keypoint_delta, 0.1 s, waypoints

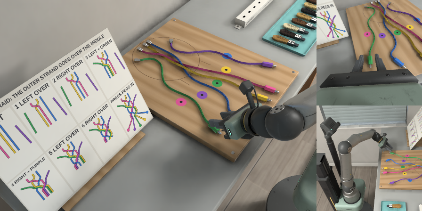R 164 694 564, -46 67 59, 79 1 61, 34. Camera 751, 0 75 66, 100 0 0

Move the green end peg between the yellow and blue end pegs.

R496531505500500500499500501
